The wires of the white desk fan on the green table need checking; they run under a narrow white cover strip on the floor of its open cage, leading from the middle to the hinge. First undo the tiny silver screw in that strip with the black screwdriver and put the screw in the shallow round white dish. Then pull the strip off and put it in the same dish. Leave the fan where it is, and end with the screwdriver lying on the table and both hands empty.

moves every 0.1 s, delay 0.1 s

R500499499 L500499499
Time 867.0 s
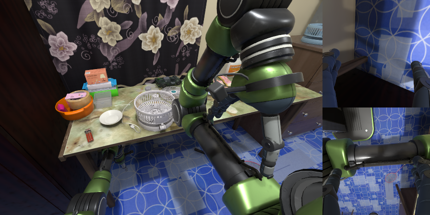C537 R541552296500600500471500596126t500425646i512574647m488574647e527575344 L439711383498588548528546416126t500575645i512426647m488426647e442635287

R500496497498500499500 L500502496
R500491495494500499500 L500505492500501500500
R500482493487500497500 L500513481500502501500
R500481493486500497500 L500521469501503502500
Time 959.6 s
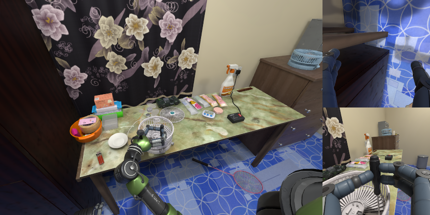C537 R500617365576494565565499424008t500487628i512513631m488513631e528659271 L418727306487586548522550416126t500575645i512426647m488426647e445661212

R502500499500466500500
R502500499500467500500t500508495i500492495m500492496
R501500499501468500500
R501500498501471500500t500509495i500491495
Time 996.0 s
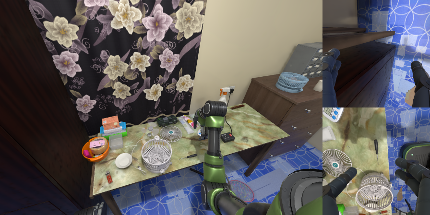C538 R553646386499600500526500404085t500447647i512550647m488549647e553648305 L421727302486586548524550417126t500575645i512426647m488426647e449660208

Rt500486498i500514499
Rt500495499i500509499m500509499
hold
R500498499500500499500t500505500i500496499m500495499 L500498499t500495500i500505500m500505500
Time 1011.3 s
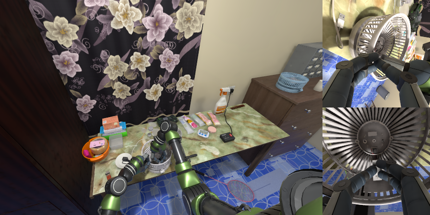C538 R496687367506599486593500536000t500493645i512508646m488510647e536649301 L480675357536571561536429561000t500504645i512496646m488496646e445661228

hold
hold
hold
R500494500503500501500 L499493498
R499488501506500502500 L497485494
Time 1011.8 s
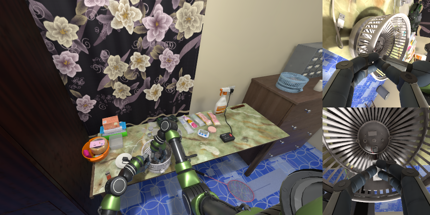C538 R497686367506599485593500536000t500493645i512508646m488510647e536649301 L480675357536571561536429561000t500504645i512496646m488496646e445661228

R499476503511501504500 L490474485
R497467504515501506500 L481468474
R490460506517501507500 L471471462
R480458507517502506500 L463479454
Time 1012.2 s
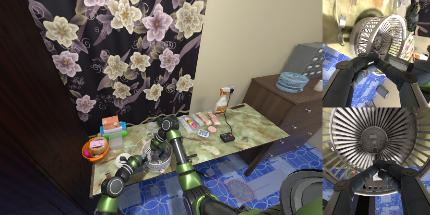C538 R496680368502600495593500536000t500493645i512508646m488510647e536650298 L478669354536571561536429561000t500504645i512495646m488495646e445661225

R465464509513502505500 L458487450
R452473510508502503500 L456491449
R441483511502502501500 L456494449
R437491511498502499500 L457495450
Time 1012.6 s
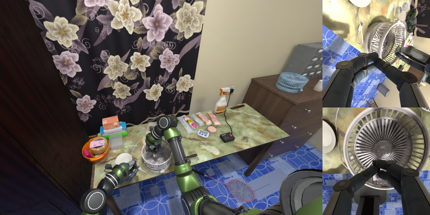C538 R487668372496599511594500534000t500493645i512508646m488510647e533650299 L465663339536571561536429561000t500504645i512495646m488495646e446661212

R435498510496502499500 L462497455
R436505508495501499500 L469497462
R437513506495501499500 L477498472
R440522505495501499500 L485498481
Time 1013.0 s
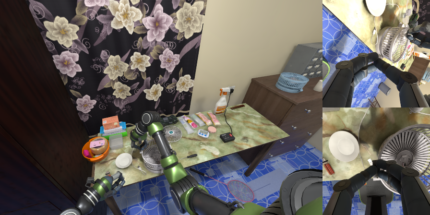C537 R463670371498600507595500532000t500493645i512508646m488510647e520645302 L449665320536570561536429561000t500504645i512495646m488495646e449661196

R446532503496501499500 L492499489
R454539501497501499500 L496499495
R463539499498501500500
R472535498499501500500
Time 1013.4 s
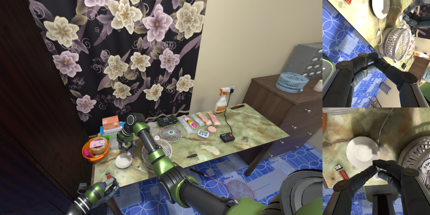C537 R445679372500600502595500531000t500493645i512508646m488510647e510637306 L445664315536571561536429561000t500504645i512495646m488495646e452660194

R480526498
R487518499
R494510499500500501500
hold
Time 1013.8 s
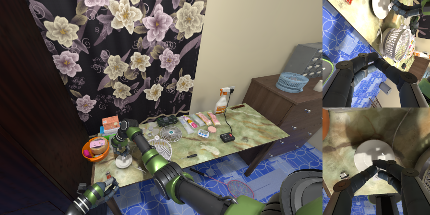C537 R437688372500600501595500530000t500493645i512508646m488510647e505633307 L445664315536571561536429561000t500504645i512495646m488495646e452660194

hold
R500499499500500500500
hold
hold
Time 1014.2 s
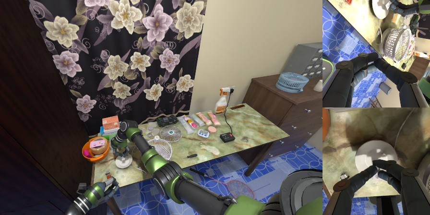C537 R436690372500600500595500530000t500493645i512508646m488510647e505633308 L445664315536571561536429561000t500504645i512495646m488495646e452660194

hold
hold
hold
L501500499
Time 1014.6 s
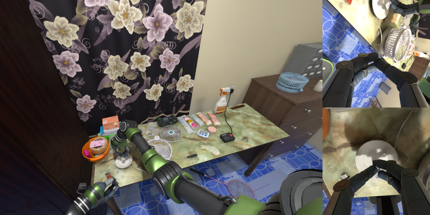C537 R436690372500600500595500530000t500493645i512508646m488510647e505633308 L445664315536571561536429561000t500504645i512495646m488495646e452660194

R502499500
hold
hold
R501499499
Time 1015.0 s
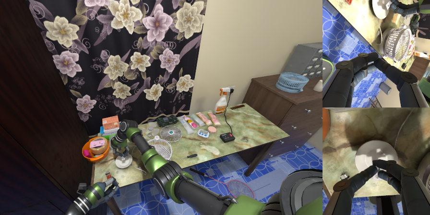C537 R436690372500600500595500530000t500493645i512508646m488510647e505633308 L445664315536571561536429561000t500504645i512495646m488495646e452660194

hold
hold
R500503499
R500509499
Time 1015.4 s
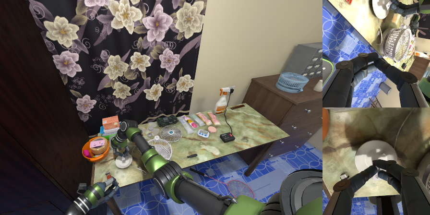C537 R436690372500600500595500530000t500493645i512508646m488510647e505633308 L445664315536571561536429561000t500504645i512495646m488495646e452660194

R500517499
R500523500
R500525500
R500523500
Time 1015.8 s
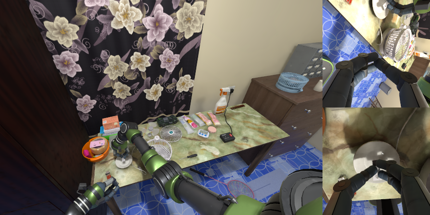C537 R436694372500600500595500530000t500493645i512508646m488510647e504633308 L445664315536571561536429561000t500504645i512495646m488495646e452660194

R500517499
R500512499
R501507499
R501504499
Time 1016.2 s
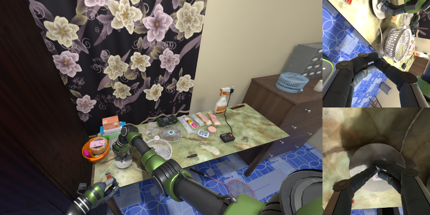C537 R435701372500600500595500530000t500493645i512508646m488510647e504631309 L445664315536571561536429561000t500504645i512495646m488495646e452660194

hold
hold
hold
hold
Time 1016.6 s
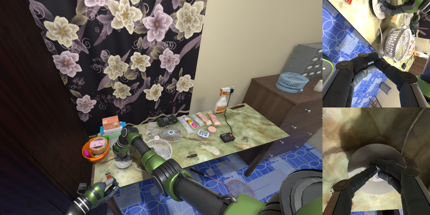C537 R435702372500600500595500530000t500493645i512508646m488510647e504631309 L445664315536571561536429561000t500504645i512495646m488495646e452660194

hold
hold
hold
R501500499
hold
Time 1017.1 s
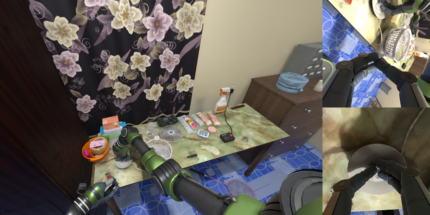C537 R435702372500600500595500530000t500493645i512508646m488510647e504631309 L445664315536571561536429561000t500504645i512495646m488495646e452660194

hold
hold
hold
Rt500511494i500491496
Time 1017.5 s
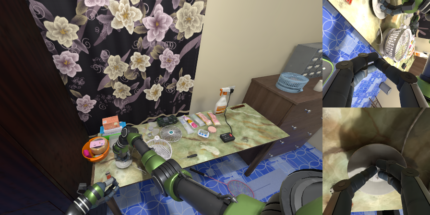C537 R435702372500600500595500530000t500493645i512508646m488510647e504631309 L445664315536571561536429561000t500504645i512495646m488495646e452660194

Rt500506496i500496497m500495497
Rt500495499i500504499m500503499
Rt500488501i500510500m500509500
Rt500486502i500511501m500510501
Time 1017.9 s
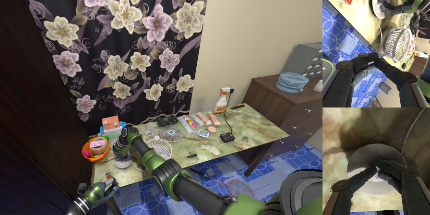C537 R435702372500600500595500530001t500492644i512509645m488510646e504631309 L445664315536571561536429561000t500504645i512495646m488495646e452660194

Rt500490501
Rm500503500
Rt500499500m500501500
hold
R501498499
R501496499
